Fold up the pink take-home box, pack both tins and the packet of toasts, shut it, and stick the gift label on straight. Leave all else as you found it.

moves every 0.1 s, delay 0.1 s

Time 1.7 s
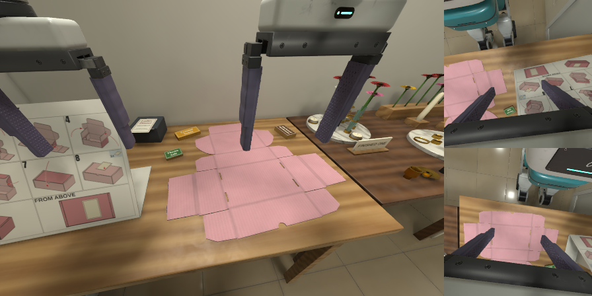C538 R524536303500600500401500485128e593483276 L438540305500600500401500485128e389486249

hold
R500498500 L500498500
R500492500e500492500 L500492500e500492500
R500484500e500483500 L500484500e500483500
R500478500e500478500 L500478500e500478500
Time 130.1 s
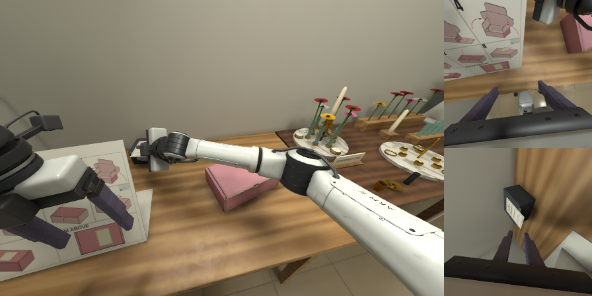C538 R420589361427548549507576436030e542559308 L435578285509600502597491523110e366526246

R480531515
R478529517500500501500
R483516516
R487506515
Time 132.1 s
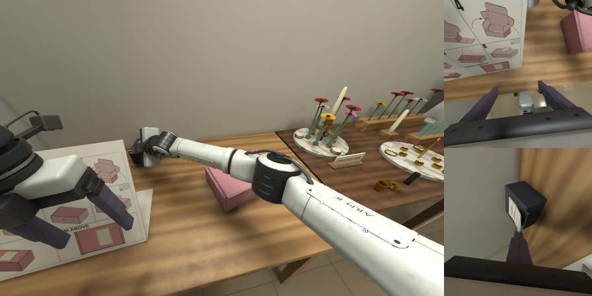C538 R409593372427547550506577437000e524557303 L435578285509600502597491523110e366526246

R504467502
R505464503e505479508
R505465503
R502478501
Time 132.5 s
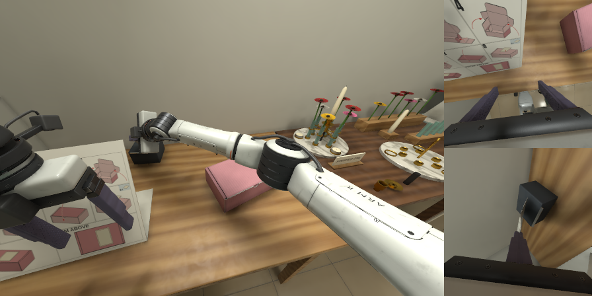C538 R411578373427547550506577436000e527550305 L435578285509600502597491523110e366526246

R501493501
hold
hold
R525499494500497500500
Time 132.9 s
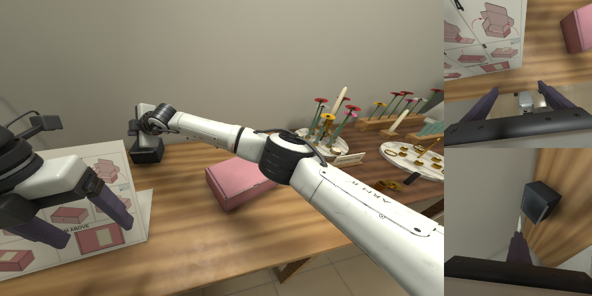C538 R411575373427547549506577436000e528547306 L435578285509600502597491523110e366526245

R550497488500495500500
R562497487500494500500e573506514
R560497485500493500500e569502507
R559498485499493500500e567501500 Le501497500
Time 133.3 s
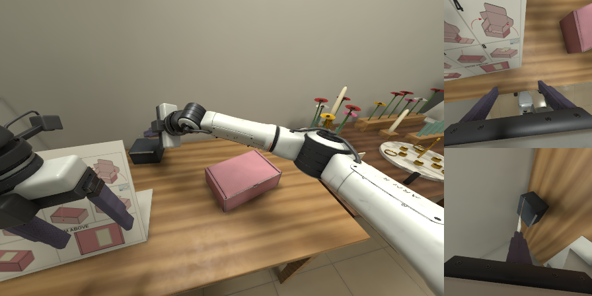C538 R431574368424547545510577437000e549550311 L435578285509600502597491523110e366526245

R560498485499493500500e564501494
R560497485500493500500e562498489
R560498484500494500500
R560500485499494499500
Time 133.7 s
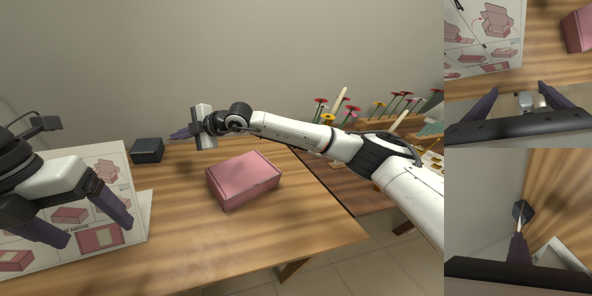C538 R457572362420547538516577438000e577550309 L435578285509600502597491523110e366526245

R560502485499493499500
R560502485500493500500
R560503485500493500500
R560504485499493500500
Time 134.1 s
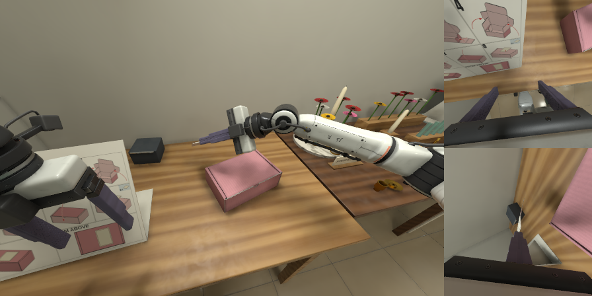C538 R484573355417547530522577440000e601550298 L435578285509600502597491523110e366526245

R560504485499493500500
R560504485500493500500
R558503485500494500500
R549503487500495500500
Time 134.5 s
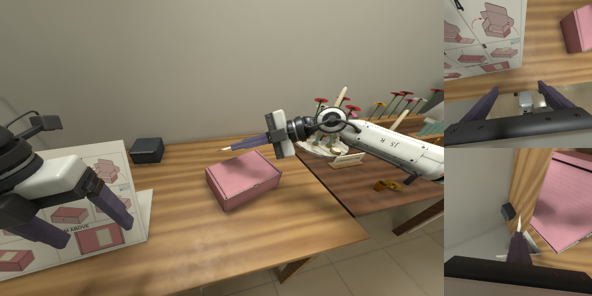C538 R509574348415547523527577442000e617551282 L435578285509600502597491523110e366526245

R538502490500495500500
R521501495
hold
hold
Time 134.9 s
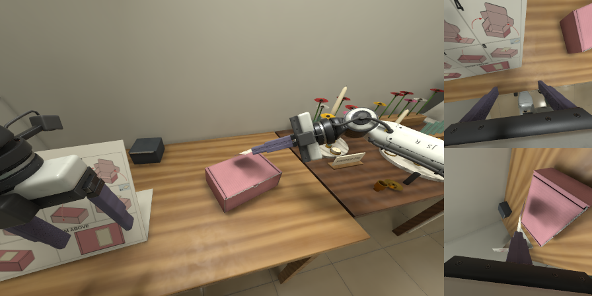C538 R523575345414547518530577443000e624550272 L435578285509600502597491523110e366526245

hold
R500508499
R500516498500501500500
R500517498
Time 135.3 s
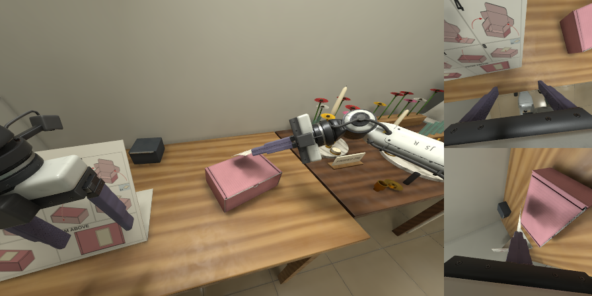C538 R523577345414547518530577443000e624550271 L435578285509600502597491523110e366526245

R501515499
R502515497
R503516495
R503516494
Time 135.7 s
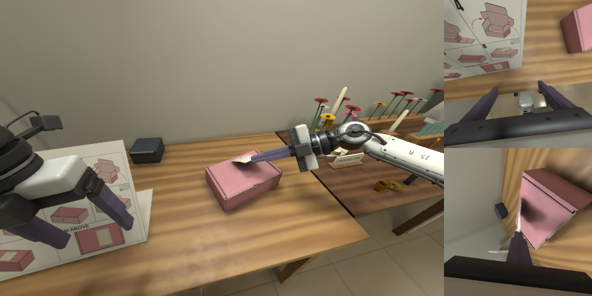C538 R523584343414547519529577443000e625551270 L435578285509600502597491523110e366526245

R503517494
R503517494
R503517494
R503515495
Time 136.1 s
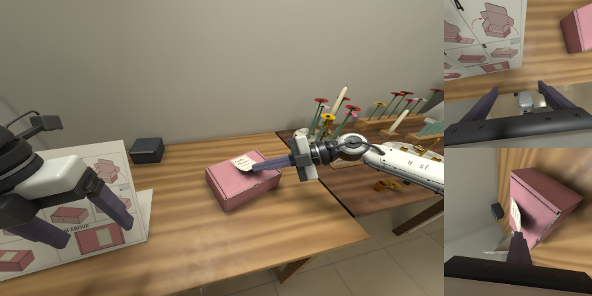C538 R524591341414547519529577443000e626552267 L435578285509600502597491523110e366526245

R502511496500500500513
R501506497
hold
hold
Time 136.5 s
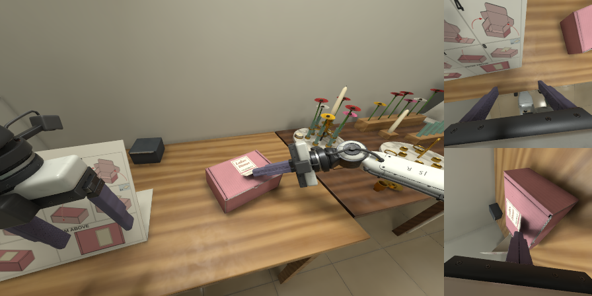C538 R525595340414547519529577444003e626553266 L435578285509600502597491523110e366526245

hold
hold
R501500499
R503499495
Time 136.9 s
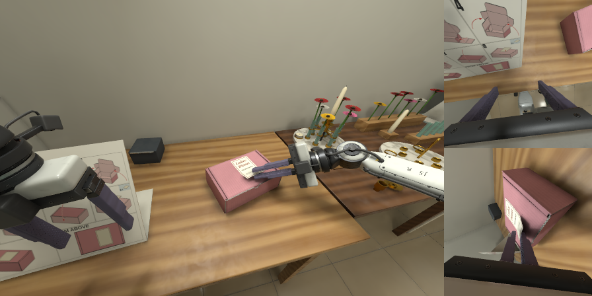C538 R525595339414547519529577443013e626553266 L435578285509600502597491523110e366526245

R505497490
R509495484
R510495481
R506497488
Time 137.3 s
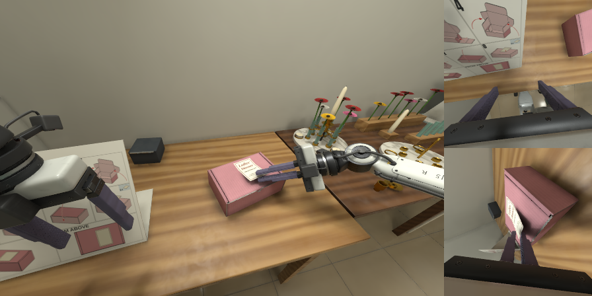C538 R528594334414547519529577443013e629550262 L435578285509600502597491523110e366526245

R502499496
R500500500
hold
R500500500500501498487
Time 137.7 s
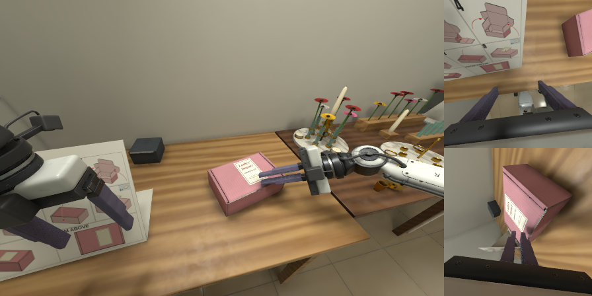C538 R529593332414547519529577443013e630547259 L435578285509600502597491523110e366526245

R500501501500507492500
R499501502500512486500
R499499503500515483500
R500499504501515483500
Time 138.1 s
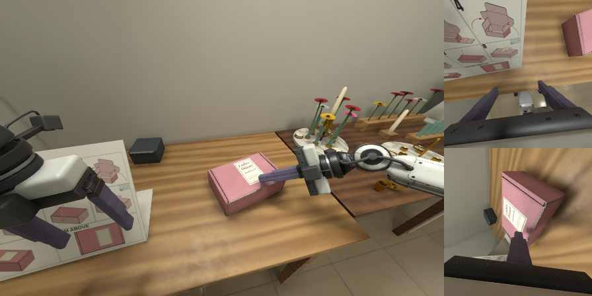C538 R529594332424559529533572439000e630545258 L435578285509600502597491523110e366526245

R501500504501516482500
R502500504501518481500
R502498506501519481500e481510538
R503498507501519480500
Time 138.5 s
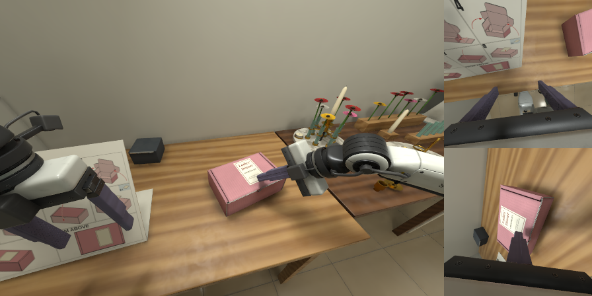C538 R529593333452576544536563431000e628547265 L435578285509600502597491523110e366526245

R501502510501515484500
R494510518501508492500
R491517519500503497500
R494518510
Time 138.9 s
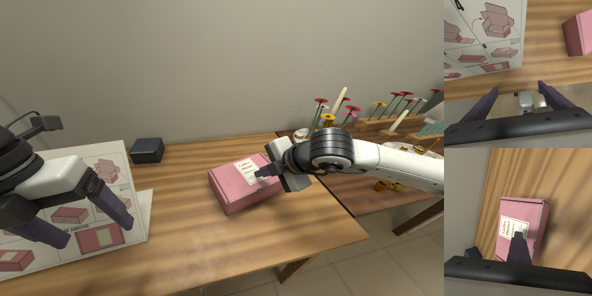C538 R528596339475582552535558426000e616552283 L435578285509600502597491523110e366526245

R498515502
R500509500
R500502500
R499495503
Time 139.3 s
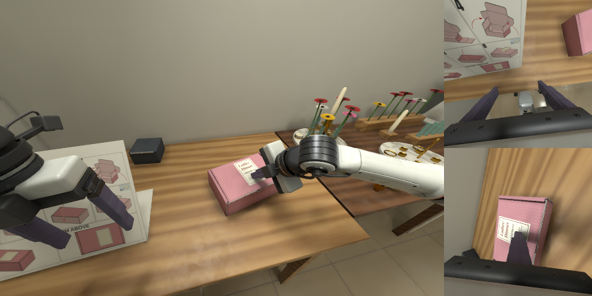C538 R526600341476582553535558426000e614555285 L435578285509600502597491523110e366526246

R495491510
R490493521
R489501523
R493509514e492502507
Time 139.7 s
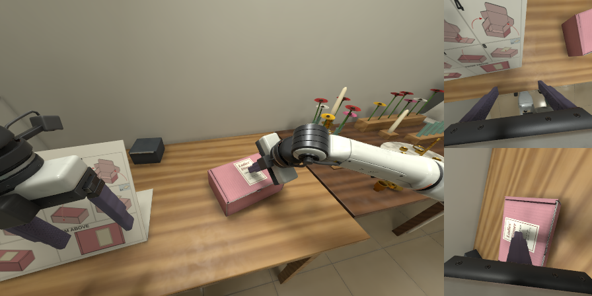C538 R524597347476582552535557426000e611555288 L435578285509600502597491523110e366526245

R498511504
R500507501
R500504501
R499496503
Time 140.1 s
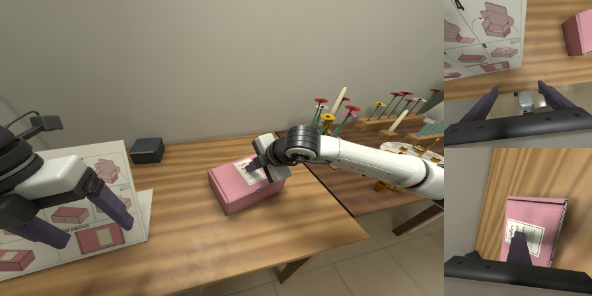C538 R522600350475582552535558426000e609555290 L435578285509600502597491523110e366526246

R495492511
R489494522
R489501522
R494508513
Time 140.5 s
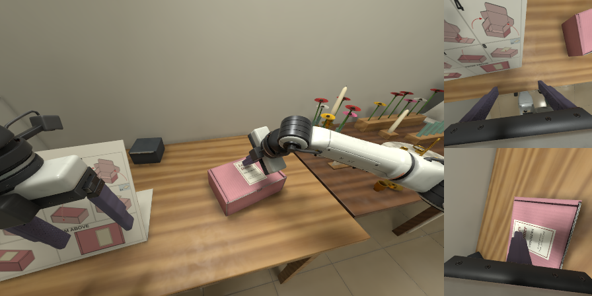C538 R519598356476582551535557426000e605555293 L435578285509600502597491523110e366526245

R498510505
R500508501
R502498497
R506478489
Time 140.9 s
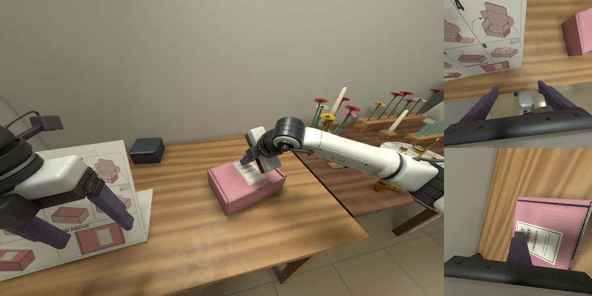C538 R518599358475582552535558426000e603556295 L435578285509600502597491523110e366526246

R510461479500500500540e513481495
R516458467500500500540e520478489
R519465460500500500540e522482484
R521469458500500500540e522483481
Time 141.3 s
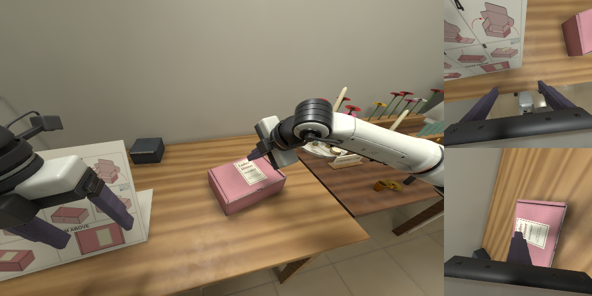C538 R524584347475582552535558426008e608550292 L435578285509600502597491523110e366526245

R517476465499500500540
R509488481499500500540
hold
hold
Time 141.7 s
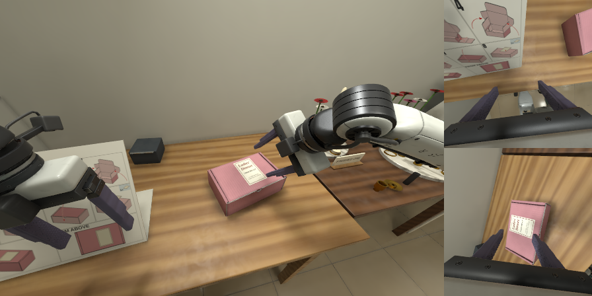C538 R529576335475582552535558426079e616545285 L435578285509600502597491523110e366526245

hold
hold
hold
hold
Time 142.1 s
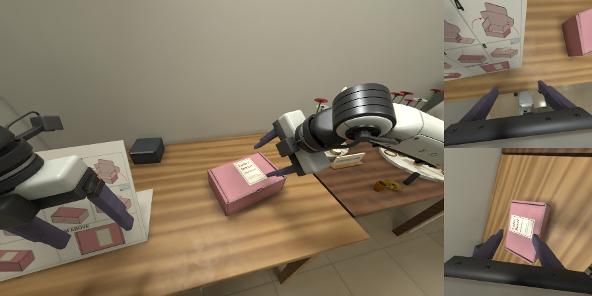C538 R529576335475582552535557426079e615545285 L435578285509600502597491523110e366526245

hold
hold
hold
hold
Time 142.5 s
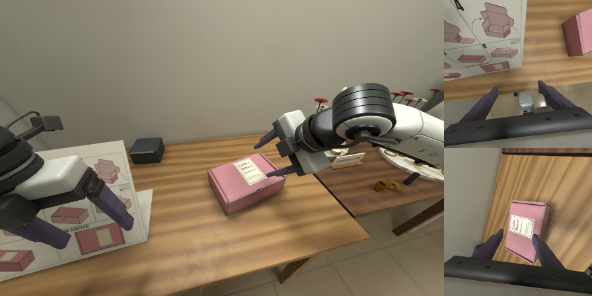C538 R529576335475582552535557426079e615545285 L435578285509600502597491523110e366526245

done
